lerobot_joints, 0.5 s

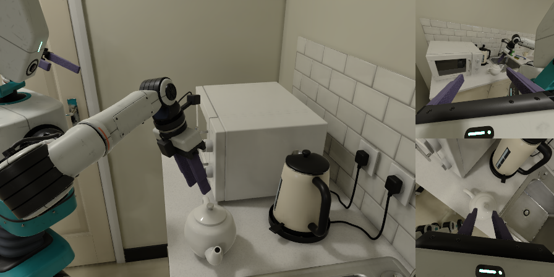R joints 60 133 -39 133 -70 82 25, 246 -483 215, 26 -18 -95, -25 -96 12, 44. L joints 70 44 -1 136 -66 82 40, 274 76 423, 25 -91 -32, -89 -35 30, 128. Torso joints 393. Camera -275 -890 671, 73 53 -45, 58 -81 -1
{"right_j1.pos": 59.5, "right_j2.pos": 132.9, "right_j3.pos": -38.6, "right_j4.pos": 133.2, "right_j5.pos": -69.6, "right_j6.pos": 82.2, "right_j7.pos": 24.9, "right_grip.pos": 34, "left_j1.pos": 69.8, "left_j2.pos": 43.9, "left_j3.pos": -1.5, "left_j4.pos": 136.0, "left_j5.pos": -65.5, "left_j6.pos": 81.8, "left_j7.pos": 39.9, "left_grip.pos": 100, "t1.pos": 393.1}

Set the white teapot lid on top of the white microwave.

{"right_j1.pos": 59.2, "right_j2.pos": 134.3, "right_j3.pos": -44.7, "right_j4.pos": 135.7, "right_j5.pos": -75.0, "right_j6.pos": 74.9, "right_j7.pos": 47.2, "right_grip.pos": 34, "left_j1.pos": 69.9, "left_j2.pos": 43.9, "left_j3.pos": -1.5, "left_j4.pos": 136.0, "left_j5.pos": -65.5, "left_j6.pos": 81.8, "left_j7.pos": 40.0, "left_grip.pos": 100, "t1.pos": 392.6}
